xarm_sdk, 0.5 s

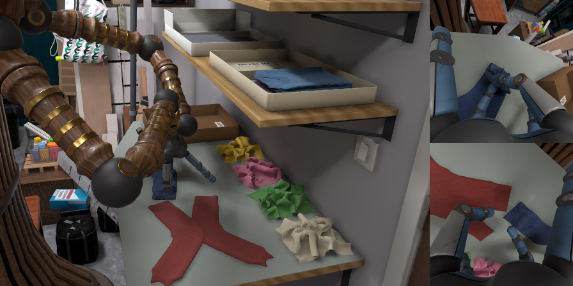R 499 -111 883, 0 0 -100, 19 98 0, 50, tips 0 -35 179, 146 0 157, -1 35 178, -146 0 157. L 437 183 839, -51 54 -67, -46 49 74, 1, tips 0 0 175, 131 0 170, 0 -21 174, -121 0 175. Camera 379 -1275 1552, 21 89 -41, 98 -22 3
right.set_servo_cartesian([499.2, -111.1, 883.1, -180.0, -0.1, 169.0])
right.set_gripper_position(215)
right.move_thumb(0.0, -34.6, 178.5)
right.move_index(146.3, 0.0, 157.3)
right.move_middle(-0.5, 34.5, 178.4)
right.move_ring(-146.3, 0.0, 157.3)
left.set_servo_cartesian([436.8, 182.8, 839.0, 132.2, -0.3, -137.0])
left.set_gripper_position(5)
left.move_thumb(0.0, 0.2, 174.9)
left.move_index(130.9, 0.0, 169.7)
left.move_middle(-0.2, -20.6, 174.0)
left.move_ring(-120.7, 0.0, 174.9)

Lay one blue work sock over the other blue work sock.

right.set_servo_cartesian([499.3, -110.9, 883.1, -179.9, -0.1, 169.0])
right.move_thumb(0.0, -34.5, 178.5)
right.move_index(146.3, 0.0, 157.5)
right.move_middle(-0.4, 34.7, 178.3)
right.move_ring(-146.4, 0.0, 157.5)
left.set_servo_cartesian([436.7, 182.9, 839.1, 132.0, -0.3, -137.0])
left.set_gripper_position(148)
left.move_thumb(0.0, 26.3, 179.0)
left.move_index(146.3, 0.0, 156.9)
left.move_middle(-0.2, -26.3, 179.5)
left.move_ring(-145.3, 0.0, 157.7)
